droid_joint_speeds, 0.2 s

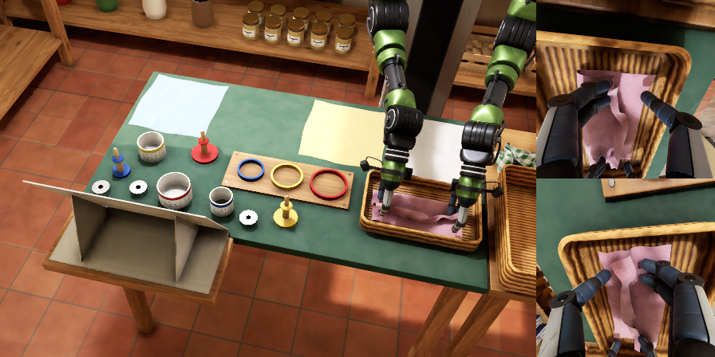R joints -13 27 58 -16 -40 -158, 704 -97 37, 11 -1 -99, -99 0 -11, 41, tips 0 -29 145, 12 28 146, -12 28 146. L joints -14 29 55 -16 -39 -158, 713 91 37, 11 0 -99, 99 0 11, 41, tips 0 30 146, 12 -28 146, -12 -28 146. Torso joints 748. Base. Camera 1642 -218 1187, -63 -13 -76, -22 97 1

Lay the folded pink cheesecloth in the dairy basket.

[0.01, 0.05, -0.07, 0.00, 0.03, 0.00, 0.68, 0.000, 0.000, 0.000, 0.000, 0.000, 0.000, 0.000, 0.000, 0.000, 0.00, 0.04, -0.07, -0.01, 0.03, 0.01, 0.68, 0.000, 0.000, 0.000, 0.000, 0.006, -0.002, 0.000, 0.000, 0.000, 0.000, 0.000, 0.000, 0.00]
